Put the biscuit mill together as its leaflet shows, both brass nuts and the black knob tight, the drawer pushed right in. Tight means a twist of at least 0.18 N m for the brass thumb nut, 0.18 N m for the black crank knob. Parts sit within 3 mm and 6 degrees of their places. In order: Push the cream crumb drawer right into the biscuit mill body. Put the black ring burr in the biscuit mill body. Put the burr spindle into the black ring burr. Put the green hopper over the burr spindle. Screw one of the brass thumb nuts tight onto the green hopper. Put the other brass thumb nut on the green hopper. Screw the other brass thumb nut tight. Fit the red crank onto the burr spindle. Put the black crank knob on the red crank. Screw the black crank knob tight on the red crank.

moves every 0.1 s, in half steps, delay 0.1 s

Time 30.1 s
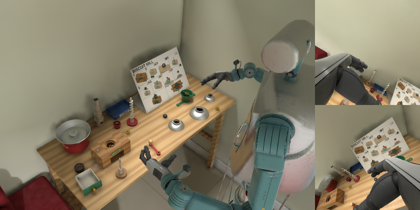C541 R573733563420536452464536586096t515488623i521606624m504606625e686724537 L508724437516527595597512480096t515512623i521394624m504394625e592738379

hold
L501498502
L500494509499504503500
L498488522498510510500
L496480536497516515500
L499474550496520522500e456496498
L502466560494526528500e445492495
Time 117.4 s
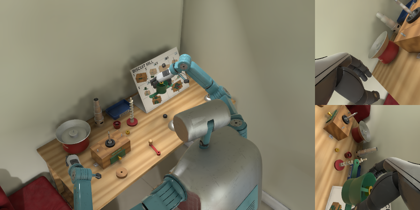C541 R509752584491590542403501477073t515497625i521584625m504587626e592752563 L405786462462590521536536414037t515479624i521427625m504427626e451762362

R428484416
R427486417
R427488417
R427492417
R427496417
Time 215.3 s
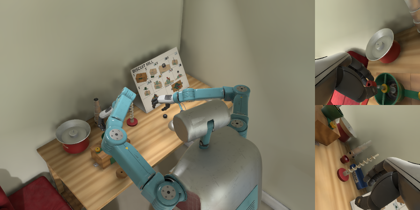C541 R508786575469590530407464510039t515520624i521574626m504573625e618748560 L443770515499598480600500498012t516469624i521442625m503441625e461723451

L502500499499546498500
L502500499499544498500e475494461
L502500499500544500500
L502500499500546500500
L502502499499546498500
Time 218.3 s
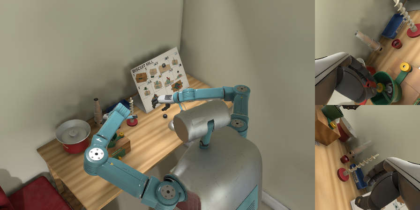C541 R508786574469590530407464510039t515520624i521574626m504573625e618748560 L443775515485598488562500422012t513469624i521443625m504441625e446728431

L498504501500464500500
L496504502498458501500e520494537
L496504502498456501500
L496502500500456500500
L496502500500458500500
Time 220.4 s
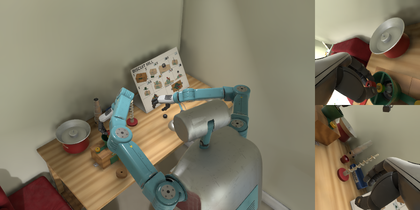C541 R508786574469590530407464510039t515520624i521574626m504573625e618748560 L442775515505598481596500527012t515469624i521443625m504441625e466728458

L500494500
L500486500
L500478500
L500478500
L500484500
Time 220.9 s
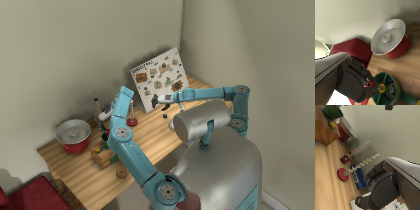C541 R508786574469590530407464510039t515520624i521574626m504573625e618748560 L442772515505598481596500527012t515469624i521442625m504441625e467727458

L500490500
L500492500
hold
hold
hold
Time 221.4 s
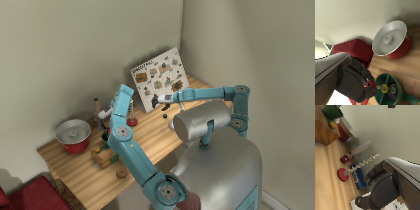C541 R508786575469590530407464510039t515520624i521574626m504573625e618748560 L442769515505598481596500527012t515469624i521442625m504441625e467725458

L500500500499508498500
L500500500499518498500
L502500499500530500500
L503500501500540500500
L503502501499546498500e471484461
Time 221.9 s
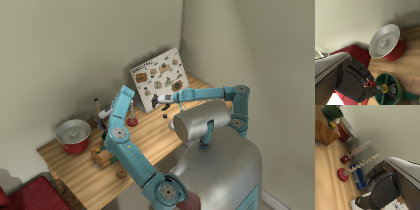C541 R508786575469590530407464510039t515520624i521574626m504573625e618748560 L442770515502598480599500511012t515469624i521442625m504441625e464724455

L502502499499546498500
L504500498502546499500
L503500501502548499500i499510496m501507497
L503502501501548497500
L502502499499546498500
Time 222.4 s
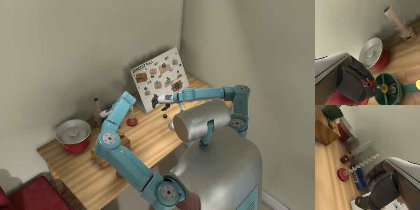C541 R508786575469590530407464510039t515520624i521574626m504573625e618748560 L443770515494598482593499464013t515469624i521442625m504441625e454722443

L502502499499546498500
L502500499502548499500e476500458
L502500499502548499500
L502500499500546500500
L502502499499546498500
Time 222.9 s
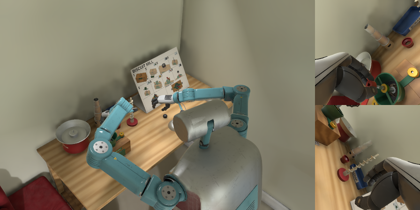C541 R508786574469590530407464510039t515520624i521574626m504573625e618748560 L443770515487598486569499428013t515469624i521442625m504441625e448723433

L502502499499548498500
L501502497501548497500e483510464
L501502497502544499500
L504504498500538500500
L502508499500528500500
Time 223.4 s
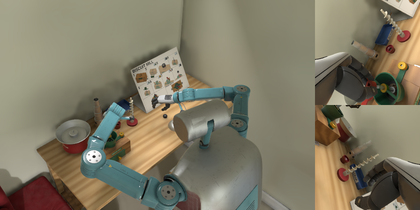C541 R508786574469590530407464510039t515520624i521574626m504573625e618748560 L443771515483598492538499407013t515469624i521442625m504441625e444726425

L500512500499516498500
L500516500500504500500
L500516500500492500500
L498512501500484500500
L499506503500472500500
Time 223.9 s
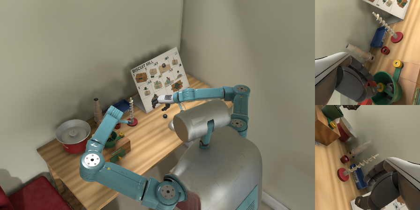C541 R508786575469590530407464510039t515520624i521574626m504573625e618748560 L443774515483598493532499405013t515469624i521442625m504441625e443728423

L499504503500464500500
L498506501498464501500e511488526
L498508501498468501500
L498510501498478501500
L498512501500490500500
